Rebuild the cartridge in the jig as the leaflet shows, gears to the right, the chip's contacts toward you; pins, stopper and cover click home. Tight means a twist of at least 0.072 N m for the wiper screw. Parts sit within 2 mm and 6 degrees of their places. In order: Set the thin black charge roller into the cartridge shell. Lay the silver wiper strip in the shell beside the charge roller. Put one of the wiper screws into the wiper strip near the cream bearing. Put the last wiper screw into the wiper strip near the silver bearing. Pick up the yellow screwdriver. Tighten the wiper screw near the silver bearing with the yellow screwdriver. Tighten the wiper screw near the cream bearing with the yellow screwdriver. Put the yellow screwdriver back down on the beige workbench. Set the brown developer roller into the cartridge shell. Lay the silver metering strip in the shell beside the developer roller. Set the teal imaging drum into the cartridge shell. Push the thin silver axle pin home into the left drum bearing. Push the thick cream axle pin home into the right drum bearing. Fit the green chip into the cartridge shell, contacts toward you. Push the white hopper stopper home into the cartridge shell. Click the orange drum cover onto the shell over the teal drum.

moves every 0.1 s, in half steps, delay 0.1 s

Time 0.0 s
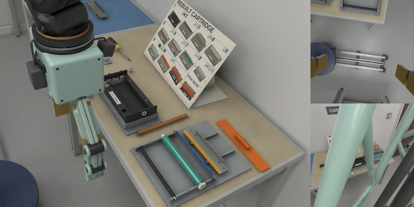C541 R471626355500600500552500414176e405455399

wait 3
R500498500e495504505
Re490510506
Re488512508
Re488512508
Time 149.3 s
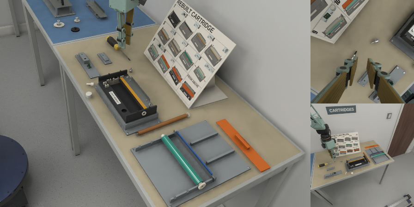C541 R482679544499600502454501411028e400515516

R560500374497460497500
R559502378496462499500
R559502378496462499500
R561502378497460497500
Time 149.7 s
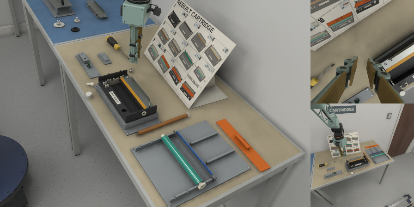C541 R495679518499600502482502402028e407518503

R559502378495460497500
R560502376495460497500
R559504378497460497500
R560502376497460497500
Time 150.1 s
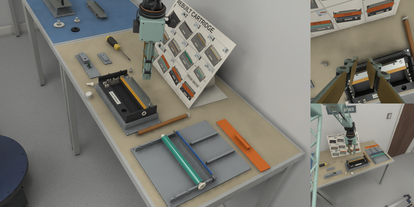C541 R507679492499600502512502401028e415523490

R561504378497462497500
R561504380497462497500
R555514389497464497500
R545526407497470497500
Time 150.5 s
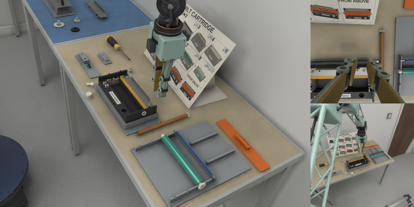C541 R520679467499600502540502408028e423531476

R529538443497482497500
R514544472495492497500
R504530493
R500512498497500497500
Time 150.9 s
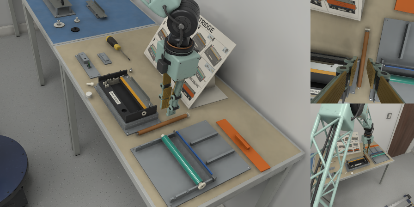C541 R527686453499600502553502416028e429539468

R500500500
hold
hold
hold
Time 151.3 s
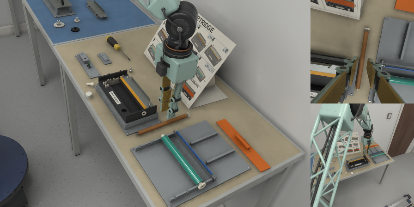C541 R527688453500600500554501416028e429539468

R503520503
R509542506
R511556506
R509550506
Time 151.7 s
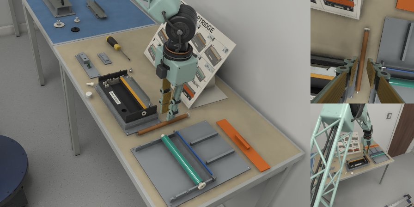C541 R528692453500600500553500416028e431541469

R505540505500502498500
R503528503
R500512500
hold
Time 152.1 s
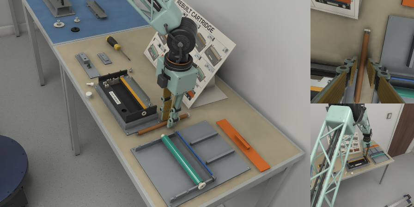C541 R529701454500600500553500415028e435546469

hold
R500500500500500500484
hold
hold
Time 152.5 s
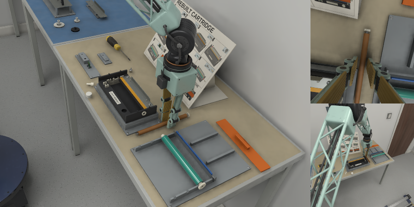C541 R529701454500600500553500415027e435546468

hold
hold
hold
R500474500500500500495
R500448500
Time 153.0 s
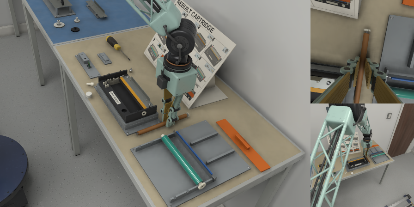C541 R529701454500600500553500415015e435546468

R493418503500506500500
R489412506500516500500
R466422515500538502500
R446448523500562502500
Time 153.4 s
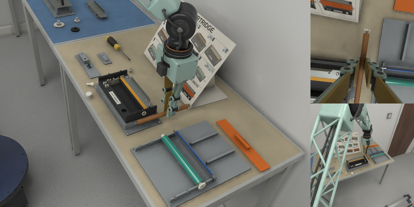C541 R528687455501600500548500412014e429538470

R433476526502574502500
R432490528502576502500
R432498528501576504500
R432500528501576504500
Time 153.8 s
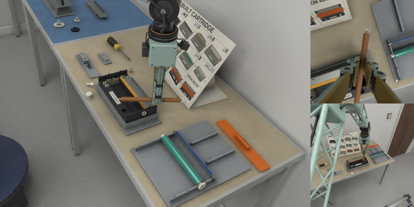C541 R515680460502600500499500400014e418527473

R433498526502576502500
R435500527503576503500
R434500529503576505500
R439506528501570504500
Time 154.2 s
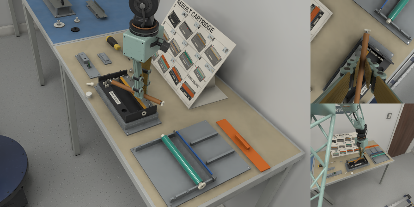C541 R500679466502600500445501417014e409519477

R451512520501554504500
R469516512501536504500
R487512505
R498506502502504502500
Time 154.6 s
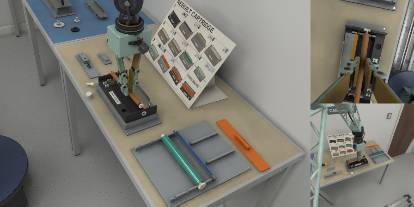C541 R490682471501600500416501446014e404515479

hold
hold
R500508500
R498520500
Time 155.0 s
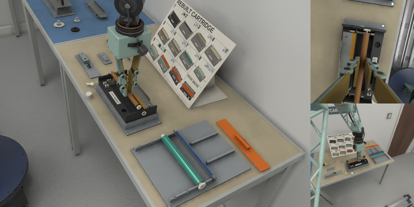C541 R489683471500600501415500448014e405516479

R498526500
R500524500
R500522500
R500524500
